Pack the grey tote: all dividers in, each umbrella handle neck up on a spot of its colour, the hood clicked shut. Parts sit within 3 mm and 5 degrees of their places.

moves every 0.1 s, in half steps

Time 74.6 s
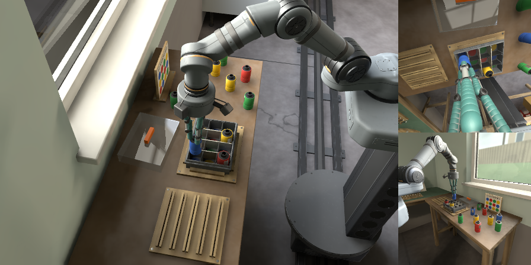C551 R501724427500600500467500594018e553628443

hold
hold
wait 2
R502500500
hold
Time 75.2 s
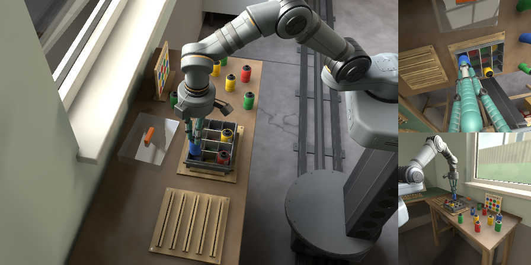C551 R501724427500600500467500594018e554627444

hold
hold
R498510498
R498524498
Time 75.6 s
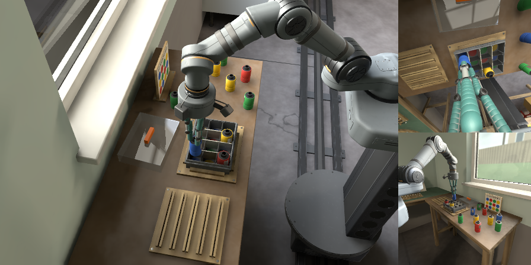C551 R501725427500600500467500594018e553628443

R498538498
R500546498
R502548500
R500542500
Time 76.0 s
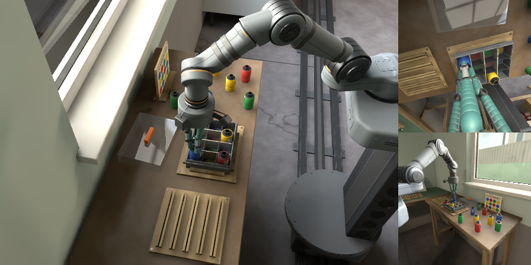C551 R501736427500600500467500594018e550632442

R500526500
R500510500500500500510
R500502500500500500506
hold
